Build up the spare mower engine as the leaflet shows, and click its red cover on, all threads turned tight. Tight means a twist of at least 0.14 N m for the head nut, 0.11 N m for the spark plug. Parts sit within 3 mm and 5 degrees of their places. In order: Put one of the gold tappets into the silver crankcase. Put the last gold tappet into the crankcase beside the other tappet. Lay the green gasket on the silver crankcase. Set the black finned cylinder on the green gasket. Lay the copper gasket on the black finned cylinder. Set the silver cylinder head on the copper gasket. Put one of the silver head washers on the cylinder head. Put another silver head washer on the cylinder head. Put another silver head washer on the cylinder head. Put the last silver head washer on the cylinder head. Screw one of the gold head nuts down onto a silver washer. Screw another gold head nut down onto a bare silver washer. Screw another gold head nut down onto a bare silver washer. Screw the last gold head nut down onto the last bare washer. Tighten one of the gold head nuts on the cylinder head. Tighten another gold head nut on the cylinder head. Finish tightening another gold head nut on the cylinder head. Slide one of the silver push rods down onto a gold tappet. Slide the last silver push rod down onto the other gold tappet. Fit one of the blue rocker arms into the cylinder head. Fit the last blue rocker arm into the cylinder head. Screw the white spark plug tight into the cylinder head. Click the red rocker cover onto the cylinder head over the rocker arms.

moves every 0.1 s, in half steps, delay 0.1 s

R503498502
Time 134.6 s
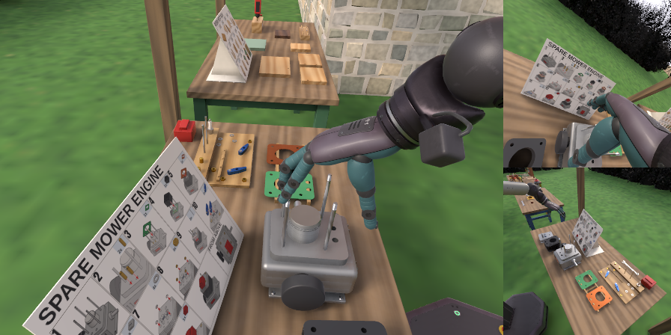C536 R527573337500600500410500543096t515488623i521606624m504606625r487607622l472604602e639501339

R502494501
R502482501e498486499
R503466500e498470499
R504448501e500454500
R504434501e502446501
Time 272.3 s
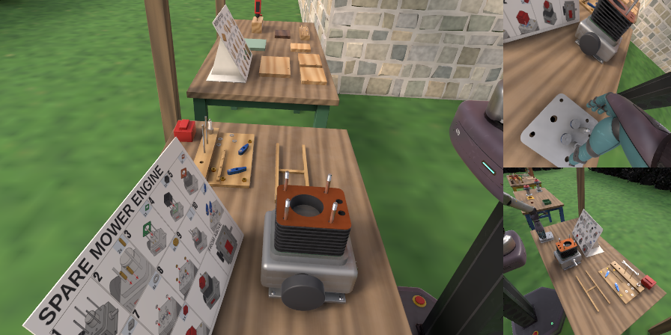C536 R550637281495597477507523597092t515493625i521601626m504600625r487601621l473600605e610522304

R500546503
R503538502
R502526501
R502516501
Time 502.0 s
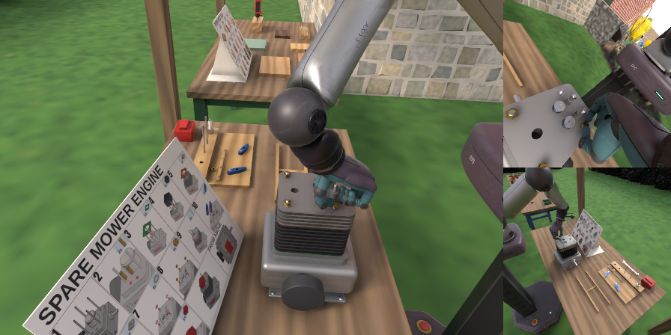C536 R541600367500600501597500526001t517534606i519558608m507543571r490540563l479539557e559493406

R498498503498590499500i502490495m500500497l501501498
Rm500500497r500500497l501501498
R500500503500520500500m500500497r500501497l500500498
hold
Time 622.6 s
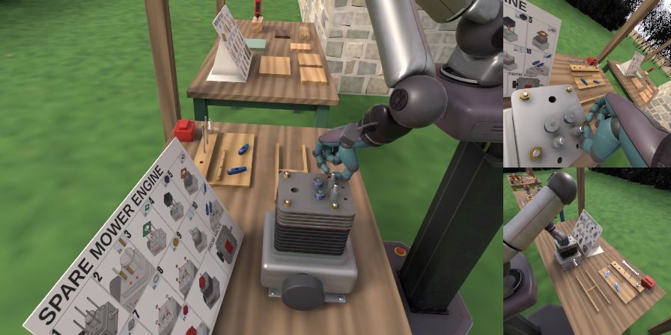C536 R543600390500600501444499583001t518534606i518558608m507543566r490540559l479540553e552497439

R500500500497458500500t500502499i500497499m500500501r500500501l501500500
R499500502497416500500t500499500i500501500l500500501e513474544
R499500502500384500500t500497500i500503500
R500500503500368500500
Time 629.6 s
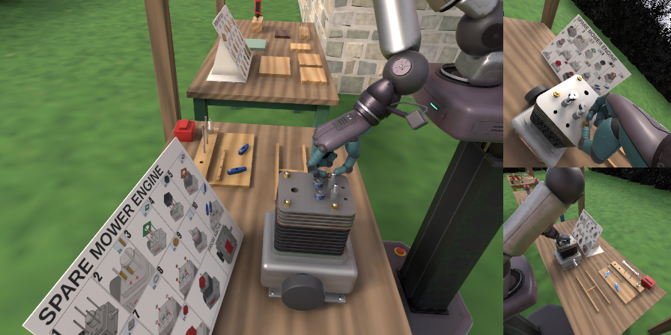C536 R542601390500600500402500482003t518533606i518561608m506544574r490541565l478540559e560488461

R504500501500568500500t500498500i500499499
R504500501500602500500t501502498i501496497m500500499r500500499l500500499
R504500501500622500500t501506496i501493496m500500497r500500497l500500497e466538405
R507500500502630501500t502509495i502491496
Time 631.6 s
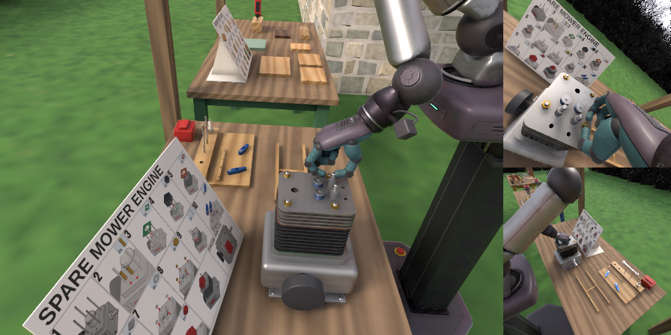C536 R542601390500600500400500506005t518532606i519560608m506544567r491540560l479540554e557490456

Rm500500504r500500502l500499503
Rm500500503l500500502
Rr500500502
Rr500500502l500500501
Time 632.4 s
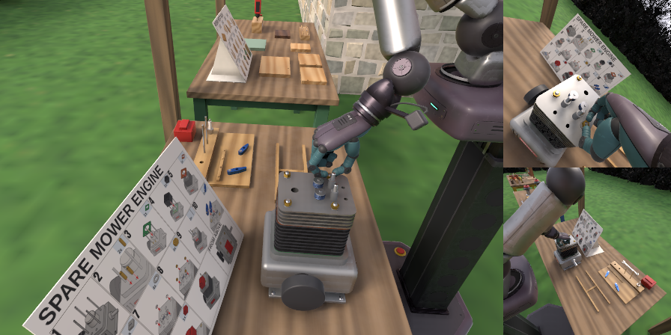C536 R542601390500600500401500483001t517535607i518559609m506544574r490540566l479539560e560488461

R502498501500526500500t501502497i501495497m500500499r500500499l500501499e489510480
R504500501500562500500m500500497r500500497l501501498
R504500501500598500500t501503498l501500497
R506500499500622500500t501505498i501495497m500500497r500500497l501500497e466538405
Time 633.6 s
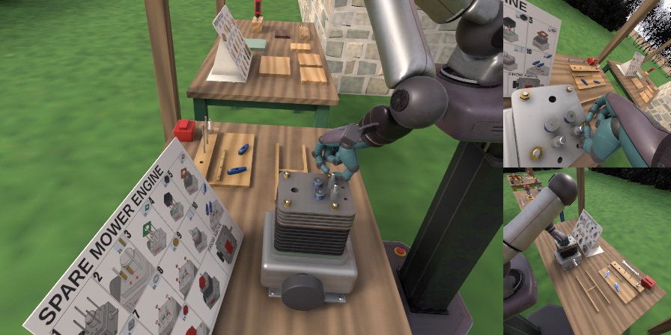C536 R543601390499600501443499583001t518535606i519558608m506544565r490541559l479540553e552498439

R500500500498492499500t501507497i501492496
R500500500498456499500t500502499i500497499m500499501r500500501l501500500e502492526
R499500502498416499500t500499500i500501500l501500501
R499500502500384500500t500497500i500503500
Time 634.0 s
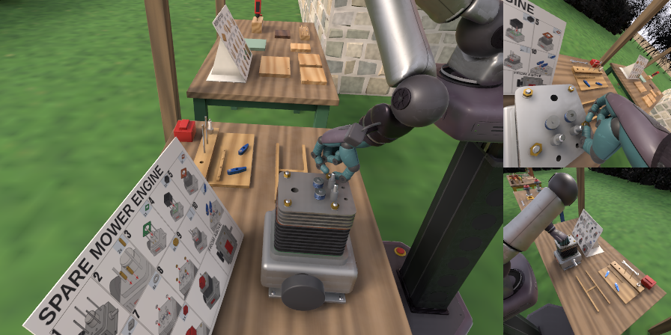C536 R542601390500600500435500576001t517535606i519558609m506544564r490542558l479541553e552498440

R500500503500368500500
R500498503500362500500e532460601
R502498504500368500500t500501500i500501500m500500503r500499502l500499502
R505496503499402502500t500501500i500501500
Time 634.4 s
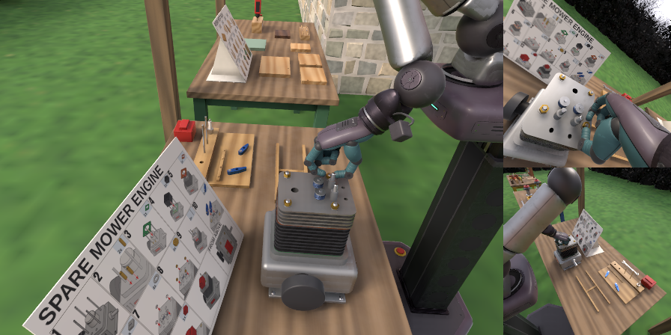C536 R542601390500600500401500516005t517532606i519561608m506543565r490542559l479541553e556492451

hold
R504498501499476502500m500500502r500500502l500500502
Rm500500504
Ri499500499m500500505r500500503l501499502
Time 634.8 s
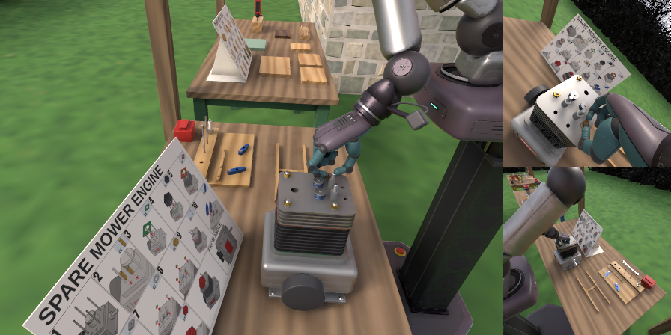C536 R542601390500600500402500482004t518533606i519562608m506543569r490541561l478540556e559489461

Rm500500504l501499502
R502498504500502500500t500505500i500495500m500500503r500499504l500500503
R500498503500506500500
R502498501500530500500i501495500
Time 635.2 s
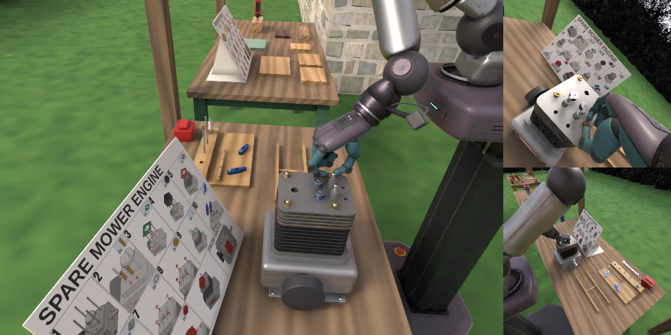C536 R542601390500600500402500482001t518535606i518560608m506543574r490540565l479539559e559489462

R502500501500568500500t500498500i500499499e477520445
R504500501500604500500t501502498i501496497m500500499r500500499l501500499
R504500501500624500500t501506496i501493496m500500497r500500497l501500497
R507500500500632500500t502510495i502492496e467546404
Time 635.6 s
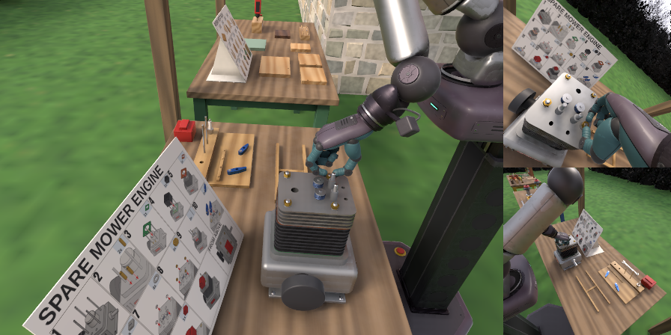C536 R542601390500600499402500519002t517534606i519558608m506543574r490540566l479539559e557491455

R507500497502634501500i501492496m500500497r500500497l501500497
R507500497502612501500t502511495i501491496m500500497r500500497l500500498
R504500498503574500500m500500497l500500498
Rm500500497r500500497l500500498
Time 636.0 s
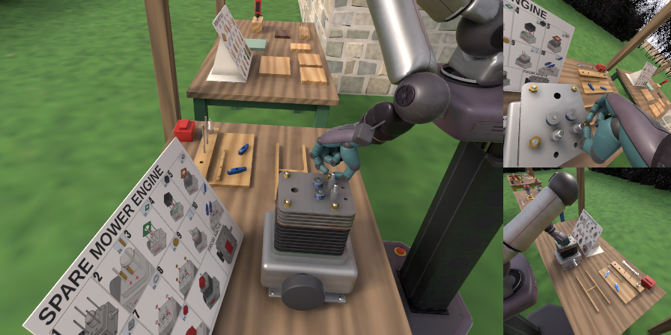C536 R542601390499600500436500577001t517534607i518558608m507543569r491540562l479539556e552497442

R503500500i502491495m500500497r500500497l500501498
hold
Rm500500497r500501498l500501498
R500500500500492500500t500507496i501493496
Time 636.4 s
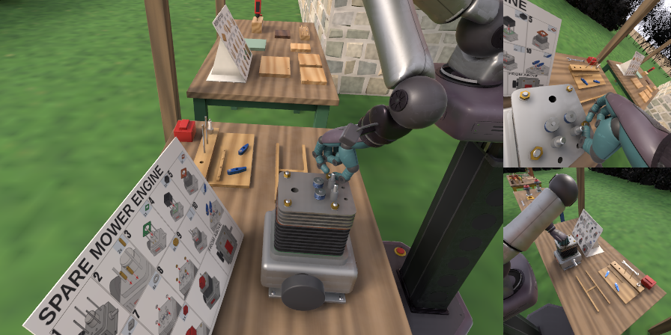C536 R543601390500600501444499583001t518535607i518558608m507543566r491540559l479540553e552499440

R500500500499456502500t500502499i500497499m500500501r499500500l500499500
R499500502497416500500t500499500i500501500r500499501l500499501e512476542
R499500502498384499500t500497500i500503500
R499500504500368500500
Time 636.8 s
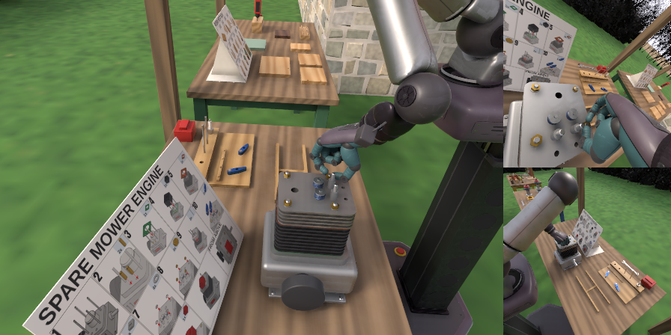C536 R542601390499600500424500565002t518534607i518559608m507543566r490540559l478540553e553497442

R502498504500362500500e534462602
R504498505500368500500
R505496503499402502500
Rt500501500m500500501r500500501l500500501
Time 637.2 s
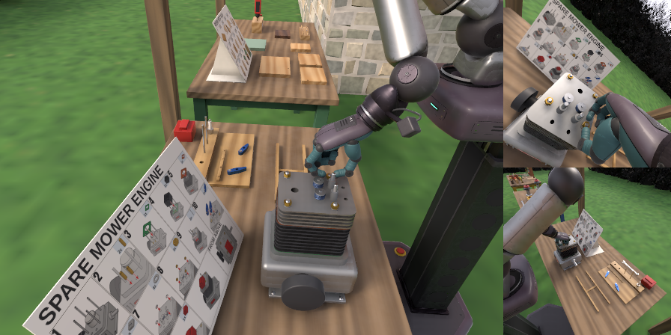C536 R542601390500600500400500498005t518532606i518561608m507543567r491539559l478540553e557491456

R504498501499476502500m500500504r500500504l501499502
Rm500500506r500500503l501499503
Rl501499503
Rm500500503r500500502
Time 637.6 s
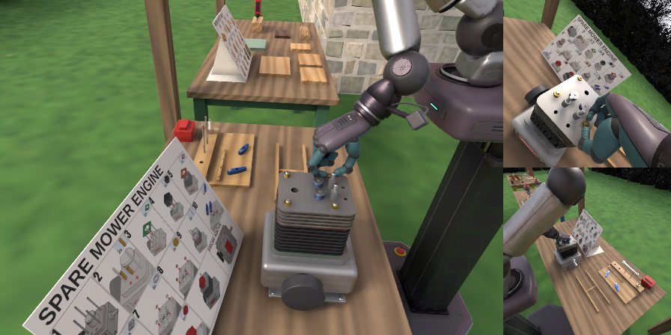C536 R542601390500600500402500482004t518533606i518561608m507543571r491539562l479539556e559489462

R500498503500502500500t500504500i501494500m500500502r499501504l500501503
R502498501500506500500l500501503
R502498501500530500500t500504500
R504500501500568500500t500499499i500498498e476520444
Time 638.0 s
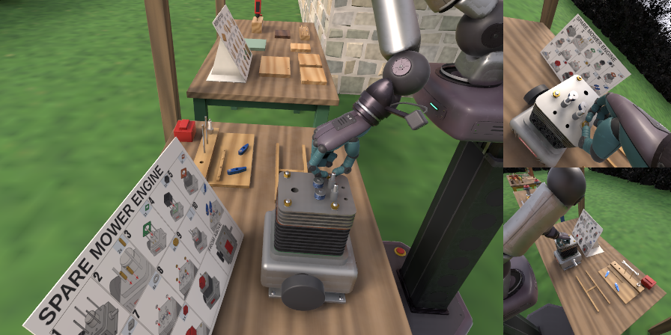C536 R542601390500600500401500484001t518535607i519558609m507543574r490540566l479539559e559489462

R504500501500602500500t500502497i500495496m500500499r500500499l500500499
R506500499500624500500t501506496i501492495m500500497r500500497l500500497
R507500500502632501500t502509495i502491495e466544405
R506498499502634501500m500500497r500500497l501500497
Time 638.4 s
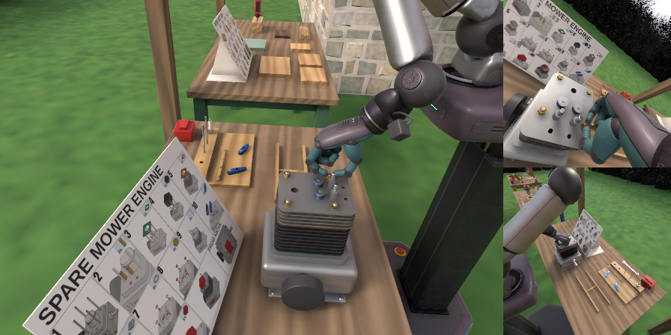C536 R542601390500600499404500528001t517534606i518558608m507543573r490540565l479539559e556492452

R506500499502612501500t502510495i502490495m500500497r500500497l501501498
R504498498503572500500t501510495m500500497l501501498
R504498498501536498500m500500497r500500497l500500498
hold
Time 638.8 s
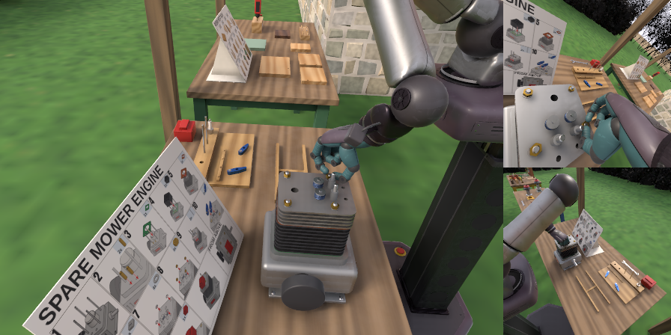C536 R542601390499600500441499581001t518534606i519558608m507543568r490540561l479540555e552498441

R503500500m500500497r500501497l500500498
hold
R503500500499492502500t501507496i501492496r500500498
R500500500499456502500t500502499i500497499m500500501r500499501
R500500500499416502500t500499500i500501500m500500502l500500501e511476540
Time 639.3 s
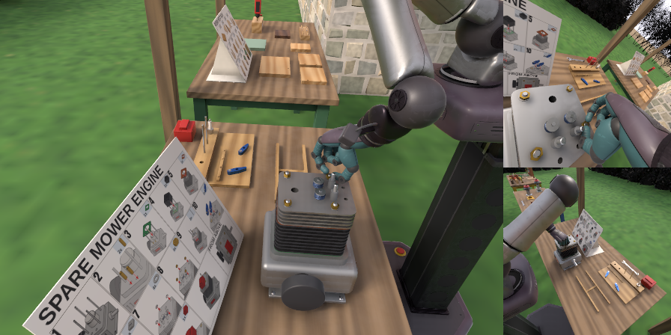C536 R543601390500600500443500582001t518534606i520558608m507543565r490541558l479540553e552499440

R499500502500382500500t500497501i500503500
R500500503500368500500t500497500
R502498504500362500500t500499500e532460603
R502498504500368500500i499502500m500500502r500500502l500500502
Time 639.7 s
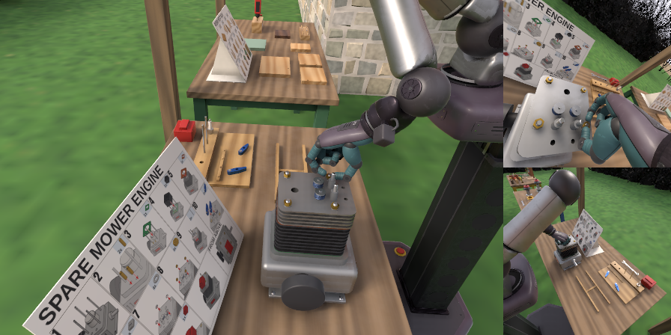C536 R542601390500600500409500542004t518532607i520560608m507543567r490540559l478540554e554494448

R504496505500402500500m500500504
Rm500500505
Ri499500499m500500505r500500502l500500502
Rr500500502
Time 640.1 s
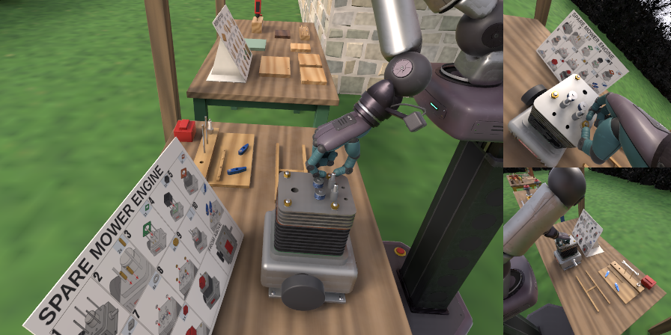C536 R542601390500600500401500485005t518532606i519562609m507543571r490540561l478540555e559489461

R502500501499498502500r500500502
Rr500500502l501500502
Rr500500502
R502498501r500500502
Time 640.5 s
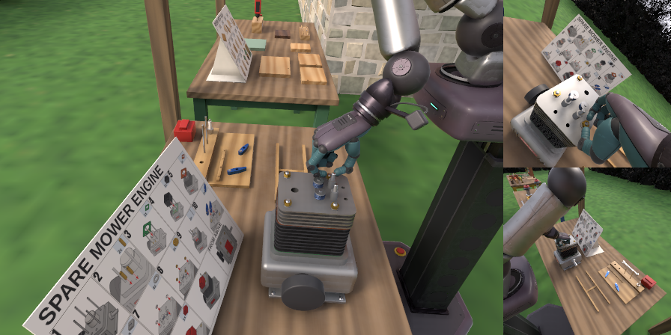C536 R542601390500600500402500482005t518532606i518562608m507543574r490540563l478540557e559489462

R502498501500502500500t500505500i501495500r500500502l500499501
R502498501500506500500l500499501
R502498501500530500500
R503500502500568500500t500498500i500499500e476520444
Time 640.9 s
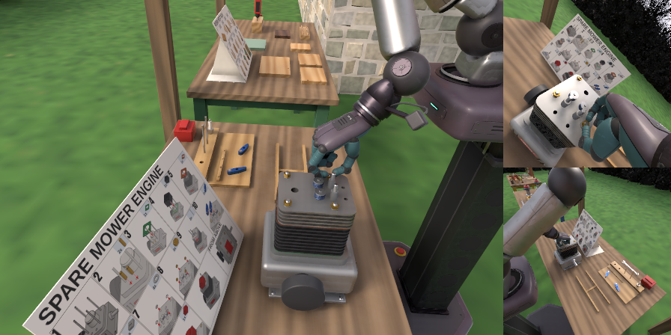C536 R542601390500600500401500483001t518535607i519559608m507543574r490540566l478539559e559489462

R504500501500602500500t500501498i500496498m500500499r500501499l500500499
R504500501500624500500t501506496i501493496m500500497r500500497l501500497
R506500499500632500500e466546405
R506500499502634501500t501509496i501492496m500500497r500500497
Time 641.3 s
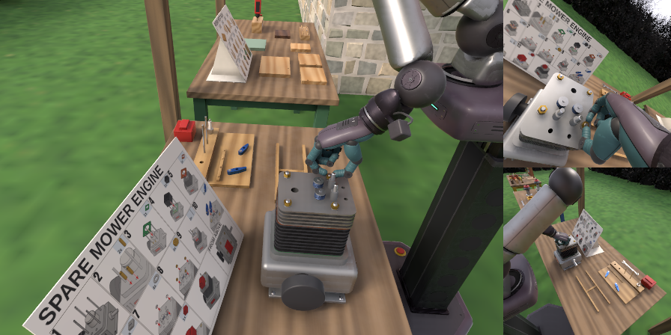C536 R542601390500600499407500536002t517534606i518558608m507543572r490540564l479539558e555493452

R506500499503612500500t502510495m500500497r500500497l501500498
R506498499503574500500i502491496m500500497r500500497l501500498
Ri502491495m500500497r500500497l500500498
Rt501510495m500500497r500500497l500500498
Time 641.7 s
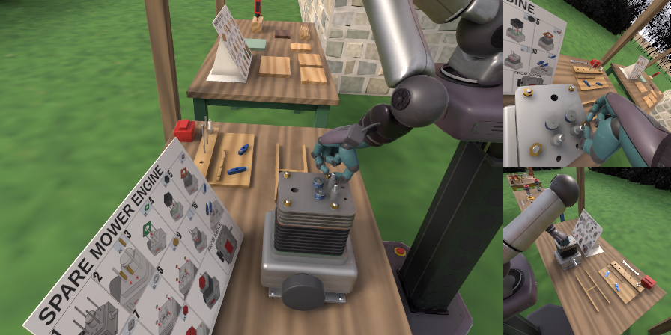C536 R542601390500600500441499581001t518534606i518558608m507543568r490540561l480539555e551499441

hold
Rm500500497r500501498l500501498
R502500501500492500500t501507496i501493496
R500500500499458502500t500503499i500497499m500500501r499500500l500500501
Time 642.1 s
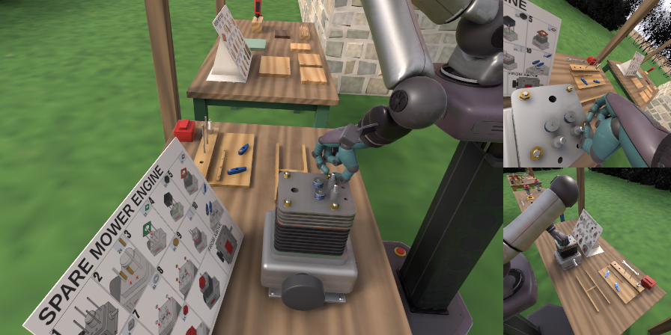C536 R543601390500600501444499583001t518534606i519558608m507543565r491540558l479540553e551499440

R499500502497416500500t500499500i500501500r500499501e513476544
R499500502498384499500t500497500i500502500
R499498504500368500500
R502498504500362500500e534460602
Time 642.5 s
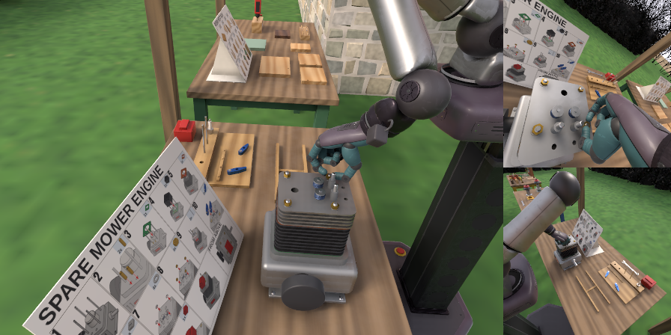C536 R542601390500600499414500551003t518533606i518560608m507543566r491539559l479539554e553496445

R502498504500368503500t500501500i500502500m500500503r500500502l500500502
R505498503500402503500t500501500i500501500m500500505l500500503
Rm500500506r499501504l500500503
R503498502500476500500r499501504l500500503
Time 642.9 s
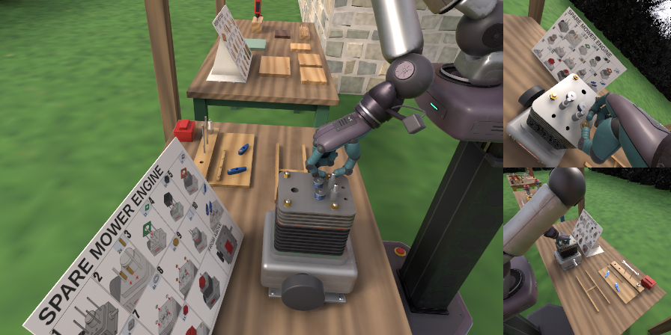C536 R542601390499600500401499488004t518533606i518561608m507543570r491539561l478539556e558490460

Rm499500503
Rr500500502
Rr500500502l501500501
hold
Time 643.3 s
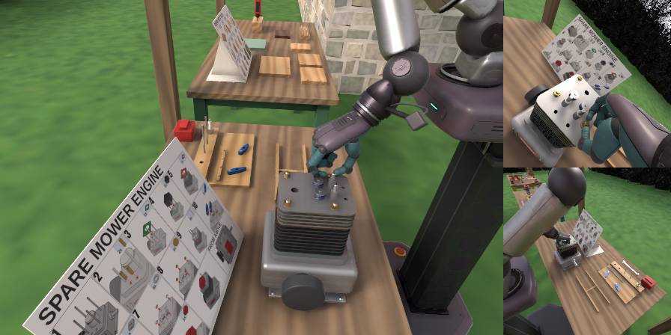C536 R542601390500600500402500481004t518533606i518561608m506543574r490540565l478539559e559489462

R503498502499504502500t499505500i500495500
R503498502500506500500
R504498501500530500500t500504500i501494500e486512478
R502500501498568499500t500499499i500497498
R504502501500602500500t501502498i501495497m500501499r500500499l500500499
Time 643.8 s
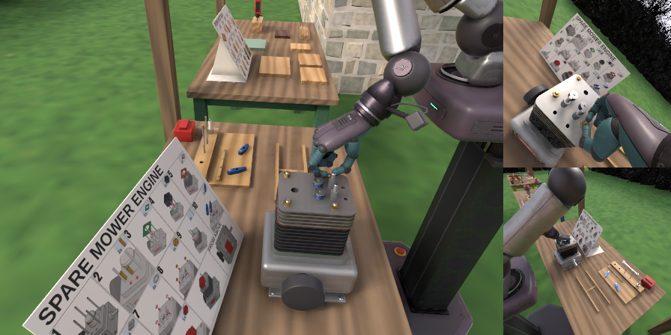C536 R542601390500600500401500486000t517536607i518559609m506543574r490540566l479539559e559489461

R504502501500624500500t501503497i501495496m500500497r500500497l500500498
R507500500502632501500t501506497i501494497l500500497e467544404
R506500499502634501500m500500497r500500497
R506498499502612501500t501507497i501494497m500500497r500500497l501501498
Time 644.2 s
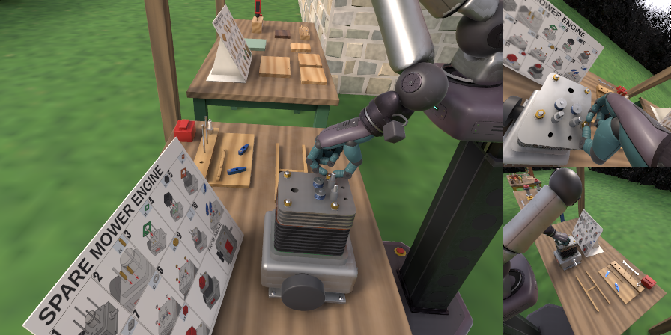C536 R542601390500600499411500545001t517534606i519558608m506543571r490540564l479539557e554494448

R506498499503574500500t501508497i501493497m500500497l501501498
Rt502509496i502492496m500500497r500500497l501501498
hold
Rt502509495i502491495m500500497r500501497l500500498
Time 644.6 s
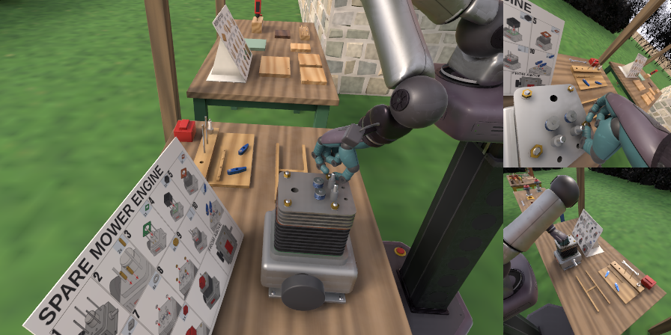C536 R542601390499600500442499582001t517535606i518558608m506543568r490540561l479540555e551499440

hold
R500500500499492502500t501507496i501493496
R500500500497458500500t500502499i500497499m500500501r500500501
R499500502497416500500t500499500i500501500m500500502l500500501e513476541
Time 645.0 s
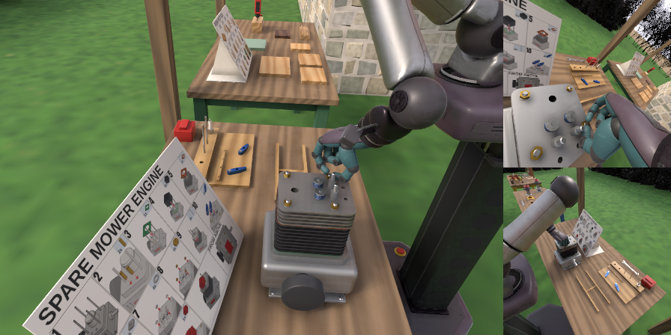C536 R543601390500600501443499582001t518535606i519558608m506543565r490541558l479540553e551500440

R499500502500384500500t500497500i500503500r500499501
R499500504500368500500
R502498504500362500500e532462603
R504496505500368500500t500500501i499501500m500500502r500500502l501500502
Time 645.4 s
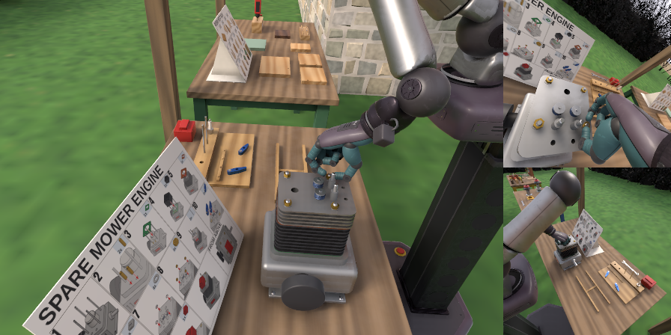C536 R542601390500600500410500543004t517533606i519561608m506543567r490540559l478540554e554495448

R504496505500402503500
Rt500501500m500500504r500500502l500500502
R503498502499476502500m500500504r500500502l500500502
Rm500500504r500500502
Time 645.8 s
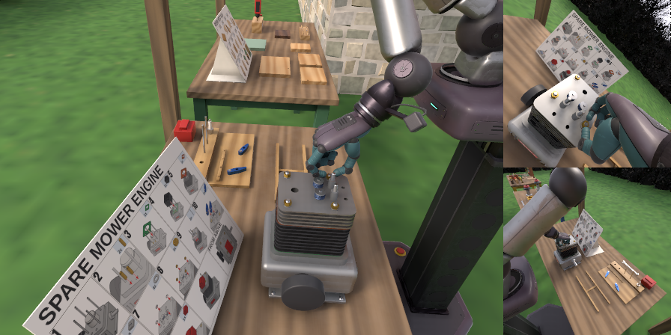C536 R542601390500600500401500485005t517532607i518562608m506543569r490540561l479540555e558490462

Ri500500499r500500502l500500502
Rm500500502r500500502
Rr500500502l500500502
R502500501500504500500t500504500i500495500r500500502l501499502
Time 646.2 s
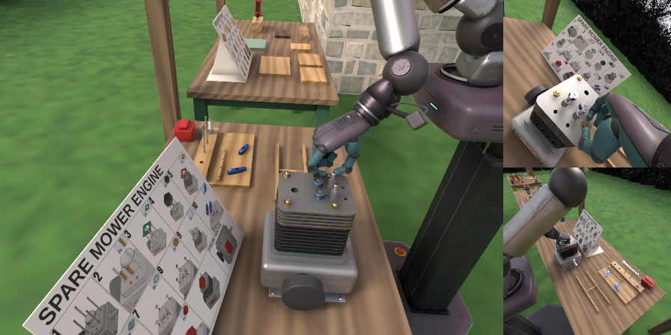C536 R542601390500600500402500481004t518533606i518562608m506543573r490540564l478540558e559490463

R503500500500506500500r500500502
R503500500500508500500t500504500m500501501
Rt500498500i500499500
R503500500500526500500t501501498i501496497m500501499r500501499l500500499
